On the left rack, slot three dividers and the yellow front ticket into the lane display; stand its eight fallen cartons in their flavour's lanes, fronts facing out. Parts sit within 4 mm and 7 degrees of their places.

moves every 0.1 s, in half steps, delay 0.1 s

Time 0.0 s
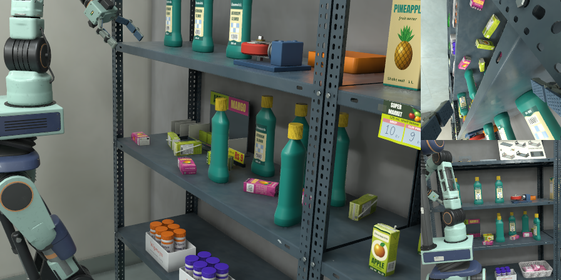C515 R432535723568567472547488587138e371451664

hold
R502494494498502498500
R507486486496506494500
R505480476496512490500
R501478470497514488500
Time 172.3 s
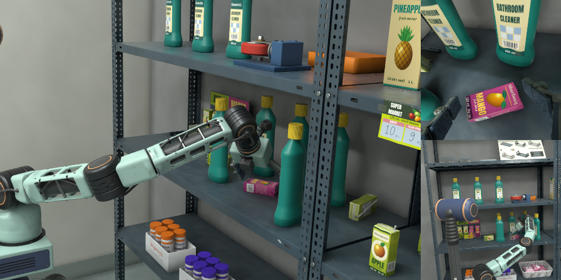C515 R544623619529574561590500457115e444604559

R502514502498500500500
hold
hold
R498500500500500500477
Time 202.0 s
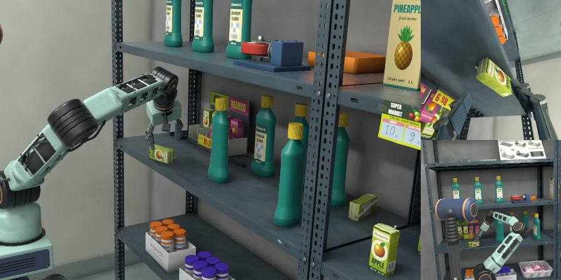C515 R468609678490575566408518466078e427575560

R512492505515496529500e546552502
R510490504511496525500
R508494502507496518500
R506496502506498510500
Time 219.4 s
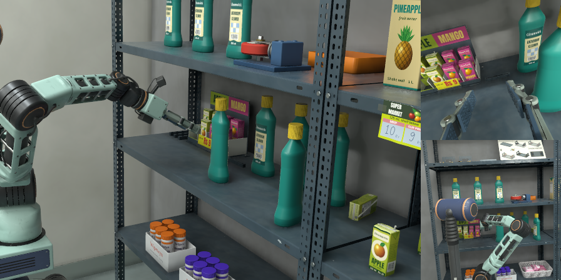C515 R486595656573551546554497416066e394563548

R491500387500500504504
R491502387500500504500
R491502387498502504504
R491500389498502506500
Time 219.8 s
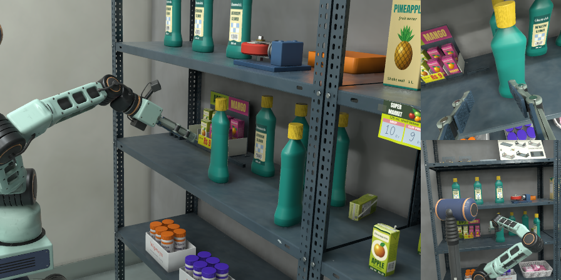C515 R484595635572553545555498416074e386579532

R491500387
R493502390500500504500
R493502392500500504500e472574463
R493502398500500504500
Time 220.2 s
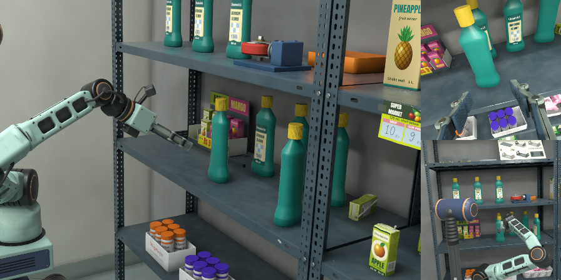C515 R482595612570555545555499416074e378595522

R492502410500500504500
R495502432498502504500
R498502452
R499502474
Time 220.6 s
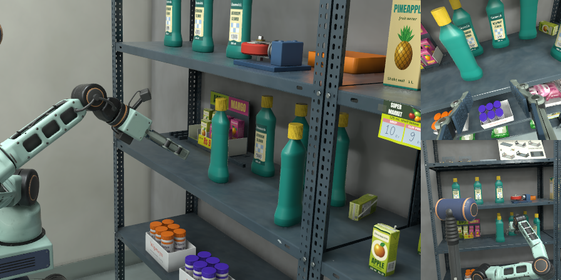C515 R481595596569556545554500416074e373603519

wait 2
R500500500
hold
B500499500
B501496500
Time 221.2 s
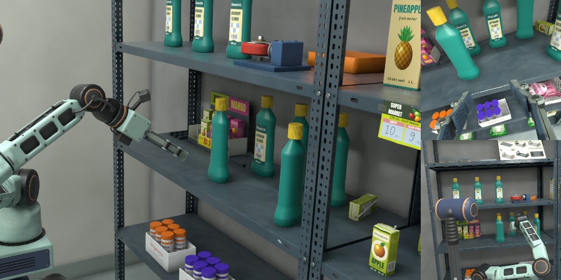C515 R481595595569557544554500416074e373603518

B504490500
B508484500
B511478500
B513473500
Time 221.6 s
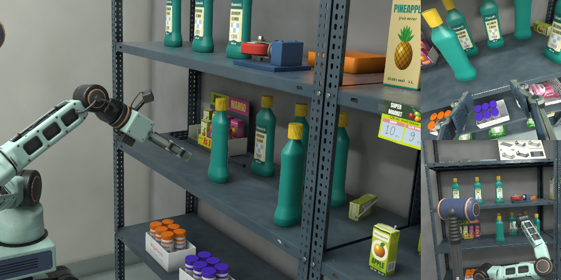C515 R485595592569557544554499416074e379603515

B514470500
B516467500
B516466500
B517465500
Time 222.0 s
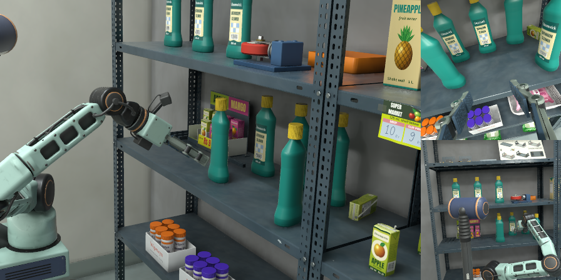C515 R498595584569557544554499416074e392603506

B516466499
B515468499
B513472500
B512476500
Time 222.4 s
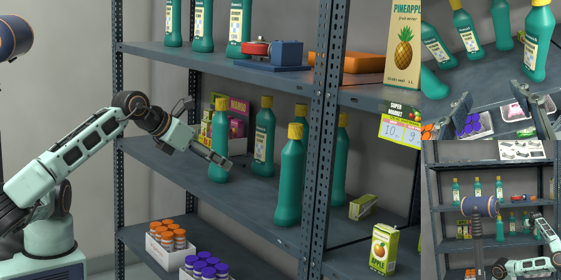C515 R513595574569557544554500416074e405603498

B510480500
B507486500
B503492500
hold
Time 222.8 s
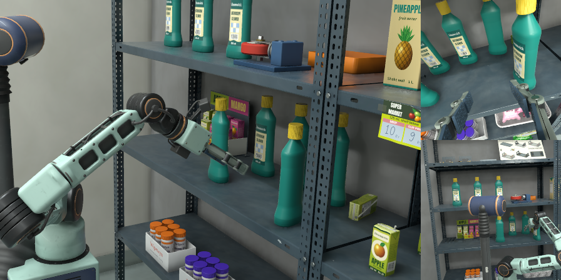C515 R519595570569557544554500416074e411603494

hold
hold
hold
R511500488500496500500
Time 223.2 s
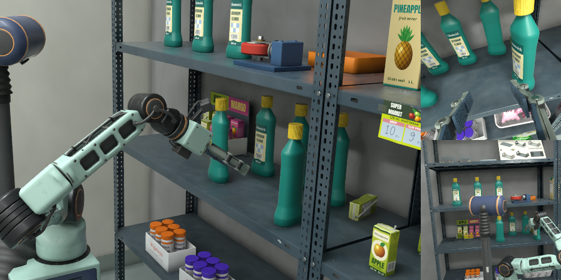C515 R519595570569557544554500416074e411603494

R521502477500492500500
R534502462500488502500
R542502452500484500500
R555504443500480500500
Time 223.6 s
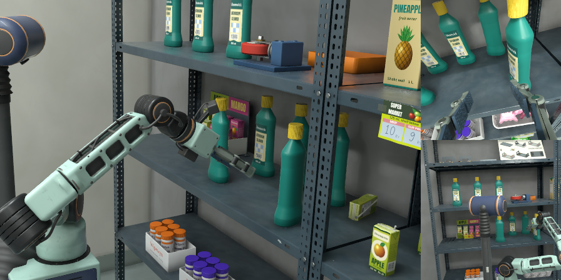C515 R524595564566557549560500420074e417608493

R559502439500480500500e570526505
R557504447500480502500
R548504460500484500500e551496512
R537500474500488500500e529484511
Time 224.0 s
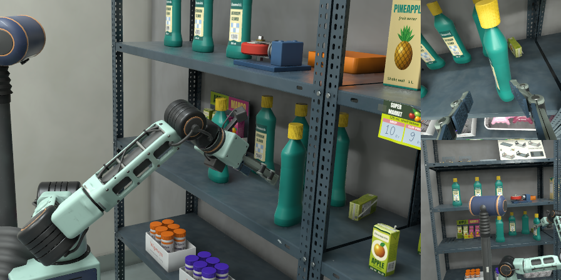C515 R537595551556557560573501432074e431611495

R525498483498494498500e516486507
R514500493498498498500e508488504
R504502498500500500500
hold
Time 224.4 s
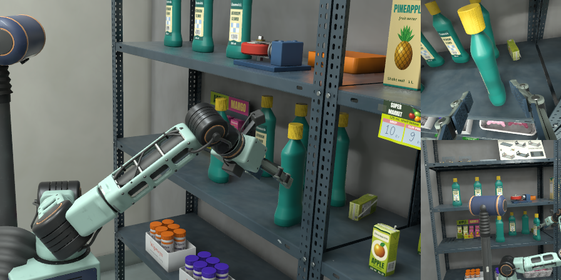C515 R541595549554557562576500435074e434609496

hold
hold
hold
R500500502
hold
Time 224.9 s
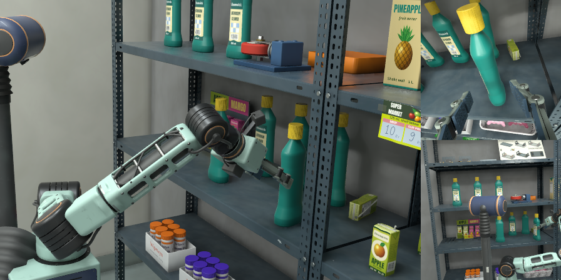C515 R541595549554557562575500434074e433609496

hold
hold
R510502510500502500500
R521504521
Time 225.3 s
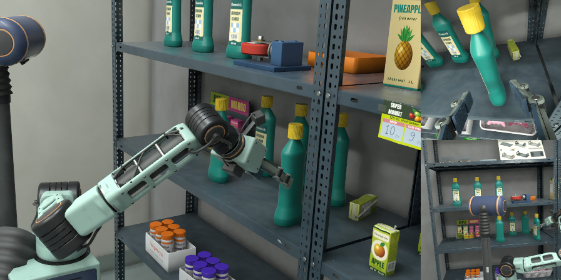C515 R542595550554557562575500434074e433609496

R529508529498504500500
R531508529
R531508531500502502500
R533508532
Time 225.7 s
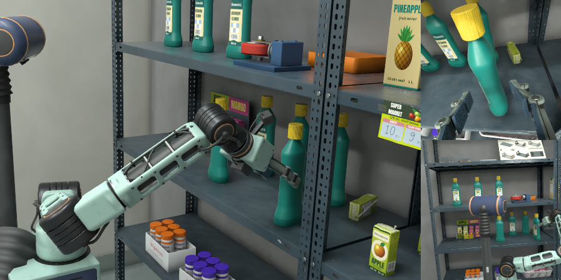C515 R549597557555558560573501432074e438607498

R531508531500502500500e526502509
R529506529
R525506525
R521506521
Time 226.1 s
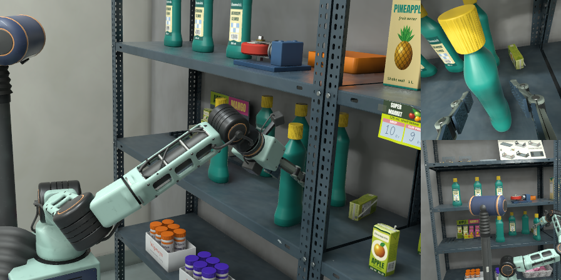C515 R554599563556558560573500432074e444606501

R511504513
R504500504
hold
R500500498500500500469
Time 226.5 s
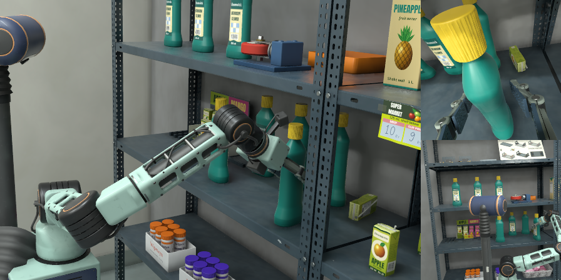C515 R556599565556558560573500432074e445606501

hold
R500500500
hold
hold
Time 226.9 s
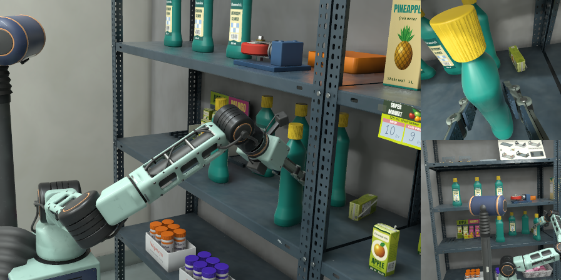C515 R556599565556558560573500432043e445606501

hold
hold
hold
R500500500500500500496
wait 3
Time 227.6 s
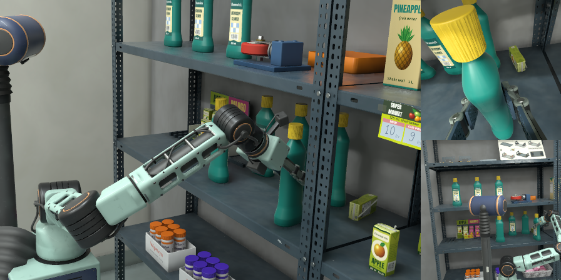C515 R556599565556558560573500432043e445606501

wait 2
R498490502
R496482508
R485478523
R474486537500500498500
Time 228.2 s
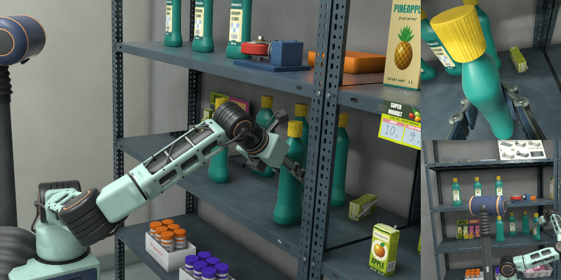C515 R554597568556558560573501431043e445604502

R474494535
R481502525e494508496
R489510514e500514496
R498512504e498510496
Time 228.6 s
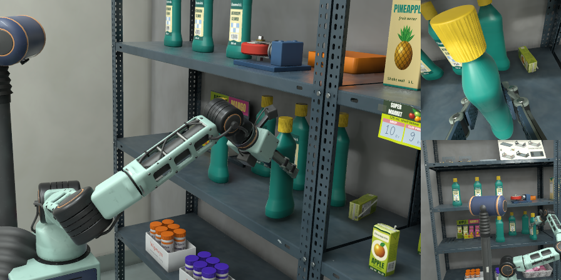C515 R550598573556558559573500431043e442605501

R500506500
R500502500500500500530
hold
hold
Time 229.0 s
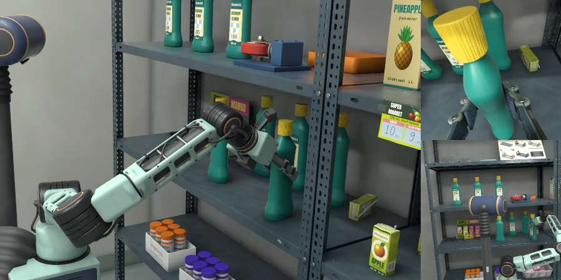C515 R550599573556558560573500432056e442605500

hold
hold
hold
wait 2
R489498487
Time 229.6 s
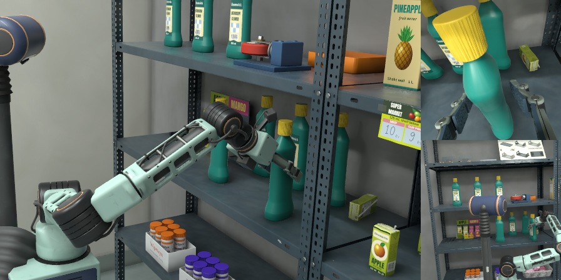C515 R550599573556558560573500431073e442605500

R475494473
R464490462
R458490458
R460490456506504504500
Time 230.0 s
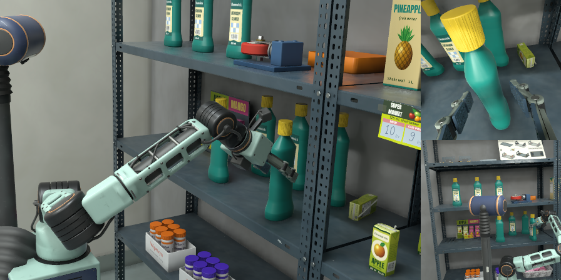C515 R543597565556558559573500431073e435606497

R466494458512510511500e469510489
R480496463517516515500
R496498466519520519500
R507500468521522521500
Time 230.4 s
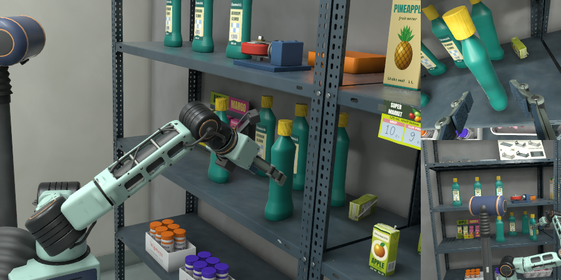C515 R539596557557557560564516424073e429607495

R513500471523522519500
R515500473523524519500
R517502475523524521500
R519500477521524519500
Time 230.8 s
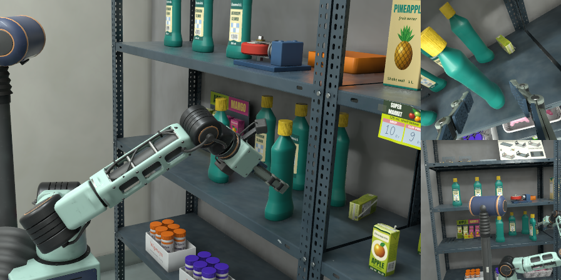C515 R542596551559555559546538419073e427605496

R521502479521524519500
R521500481523524519500e504492502
R523502485523524519500e506494502
R524500491521524519500
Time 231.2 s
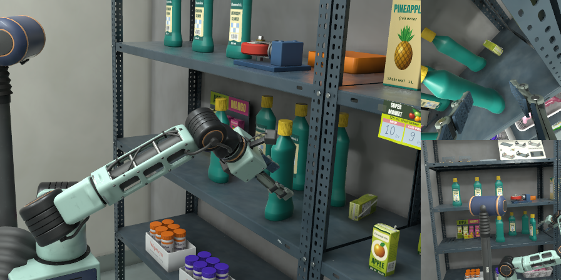C515 R547597547561554558524556421073e428603496

R524500497521524519500
R526500503523524519500
R526500507523524519500
R528500511521524519500
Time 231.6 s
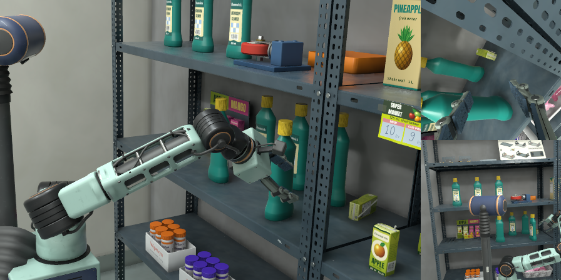C515 R553596547563554555500571430073e430598498

R527500515521524519500
R527500517521524519500
R527500517523524517500e513482513
R527500517523524517500e515482513
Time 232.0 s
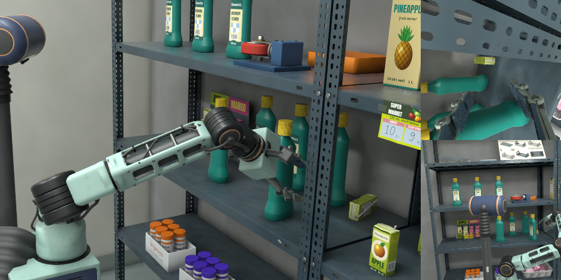C515 R558597550565555553480579442073e432593501

R527500517521524519497e515478517
R529500519521524519500e515474519
R529502519523524519500
R529500519523524517500
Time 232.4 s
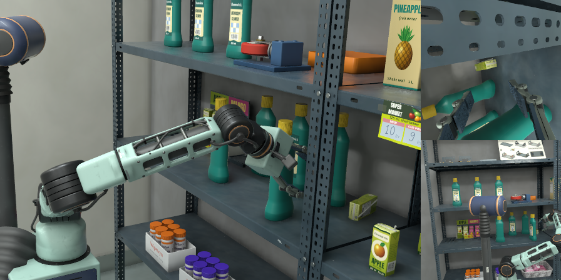C515 R564597554566556550459583461070e437588505

R527500519523524517500
R527500519523524517500
R529502517523524519500
R531502515523524519500
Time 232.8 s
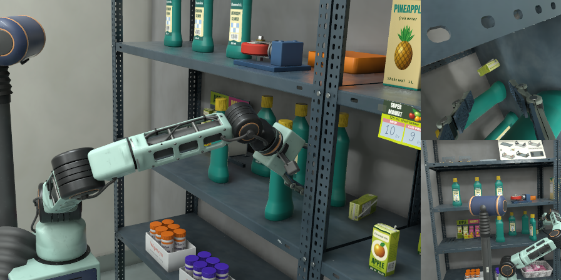C515 R570597559567556548443581485070e441582510

R531502517523524517500
R531504515523524517500
R533506516523524519500e531492523
R535508516523524517500
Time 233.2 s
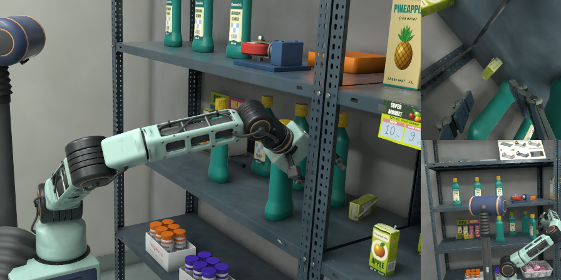C515 R577598562567558546431572511070e447579516

R537512518523522517497
R535514518523524517500
R533516520523524517500
R531514517523524515500
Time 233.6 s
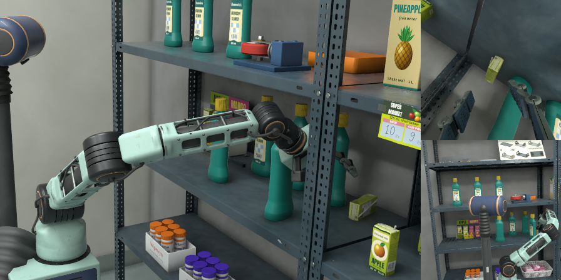C515 R586600567567559545426556538067e454578521

R531516517523524515500
R529516517523524515500
R527516519525524517500
R527514517525524519500
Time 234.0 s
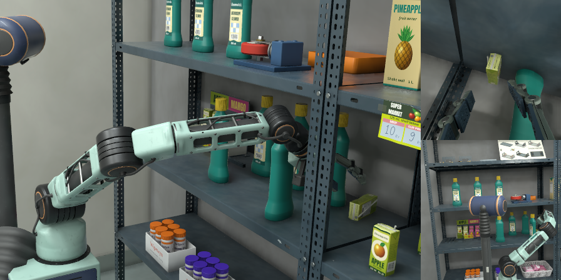C515 R592604571568559543429537560067e459577527

R527512517523524517500
R529512517521524517500e531506525
R529510517521522519500
R525510513521520517500
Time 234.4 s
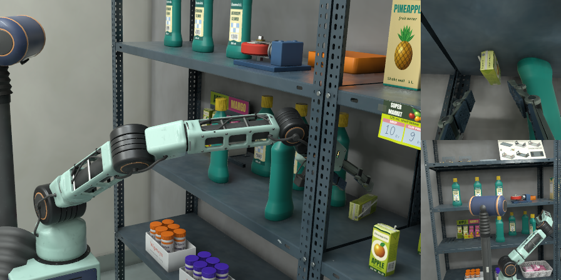C515 R599606574566562542437515576067e466578533

R522508511519518515500
R516506507512512511500
R512504507508508506500
R506502502
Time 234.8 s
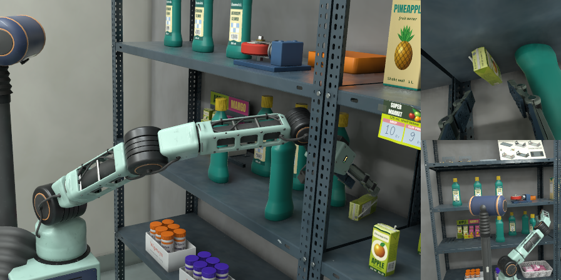C515 R602608576565563542444502583067e471580537

hold
R500500500500500500500
hold
R500502500
R498512500500500502500
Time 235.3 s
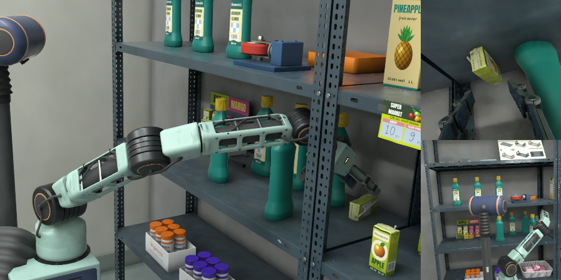C515 R602608576565563542445501583067e471580538

R498524500498500504500
R498536500496500506500
R498544502496500506500
R496546500496500506500
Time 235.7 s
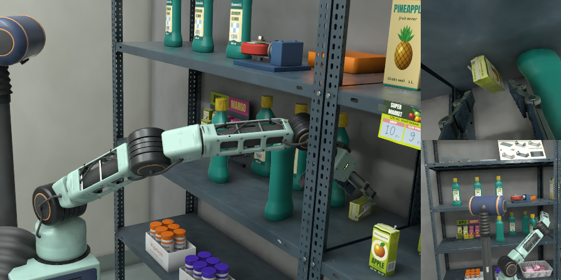C515 R602616576562567541445501583067e471581538

R496544498496500506500
R498534500496500506500
R500522500498500506500
R498510500
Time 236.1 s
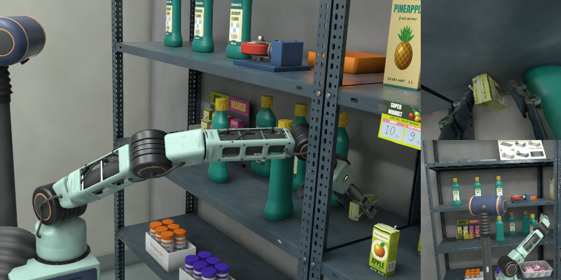C515 R602622576560570539445501583067e473582538

hold
hold
R500500500500500500463
hold
